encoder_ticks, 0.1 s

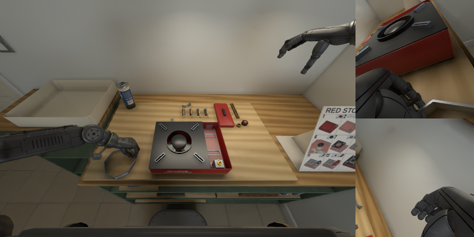R joints 109 77 -77 94 108 -67 -12, 523 -359 407, 26 16 -95, 81 50 31, 71, tips 6 -12 102, 17 71 105, 3 73 105, -11 77 102, -23 76 91. L joints 93 71 -123 118 113 -35 -39, 373 206 38, -20 -8 -98, -38 93 0, 0, tips 13 -34 104, 20 -45 105, 3 -44 105, -8 -34 51, -18 -33 46. Torso joints 747. Base. Head 0 48. Camera 132 0 566, 67 0 -74, 0 -100 0
3289,2925,1168,3119,3281,1287,1916,71,6,-12,102,17,71,105,3,73,105,-11,77,102,-23,76,91,3105,2858,647,3389,3329,1652,1601,0,13,-34,104,20,-45,105,3,-44,105,-8,-34,51,-18,-33,46,747,0,0,2048,2048,2593

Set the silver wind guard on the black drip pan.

3289,2926,1168,3120,3281,1287,1916,71,6,-12,102,17,71,105,3,74,105,-11,77,103,-23,75,92,3126,2871,656,3404,3327,1628,1618,0,16,-53,96,18,-37,101,4,-35,100,-8,-34,50,-18,-34,44,747,0,0,2048,2047,2593
